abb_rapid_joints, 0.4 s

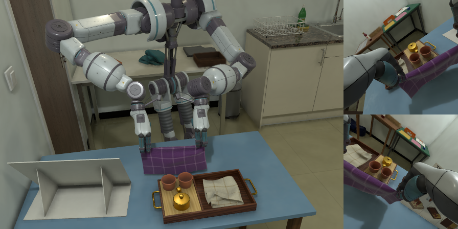R joints 2 94 -23 120 35 -52 87, 501 -557 171, 0 0 -100, 86 -52 0, 0, tips 21 45 155, 29 64 155, 5 65 156. L joints 67 -3 -77 82 28 -73 49, 623 -352 169, 0 1 -100, -85 52 0, 0, tips 23 -51 152, 29 -65 153, 6 -63 154. Torso joints 561. Base. Camera 1432 -1080 944, -70 51 -50, 60 80 -4
T_ROB_R: MoveAbsJ [2.1,93.9,-23.5,119.5,35.1,-52.2,87.0], vmax, fine, tool0;
T_ROB_R: g_MoveTo 0.0;
T_ROB_R: Set_thumb [20.5,45.4,154.6];
T_ROB_R: Set_index [29.2,63.7,155.2];
T_ROB_R: Set_middle [5.1,64.6,155.5];
T_ROB_L: MoveAbsJ [66.6,-3.2,-76.6,81.7,28.4,-73.5,49.0], vmax, fine, tool0;
T_ROB_L: g_MoveTo 0.0;
T_ROB_L: Set_thumb [22.7,-51.5,152.3];
T_ROB_L: Set_index [29.4,-64.9,153.5];
T_ROB_L: Set_middle [5.9,-63.3,154.0];
Set_torso [560.8];
Set_base [0.0,0.0,0.0];

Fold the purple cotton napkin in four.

T_ROB_R: g_MoveTo 0.2;
T_ROB_R: Set_thumb [22.8,68.4,147.5];
T_ROB_R: Set_index [28.7,49.1,149.9];
T_ROB_R: Set_middle [6.6,56.6,152.2];
T_ROB_L: Set_thumb [23.3,-64.1,147.7];
T_ROB_L: Set_index [29.1,-57.6,150.6];
T_ROB_L: Set_middle [6.6,-59.5,151.6];
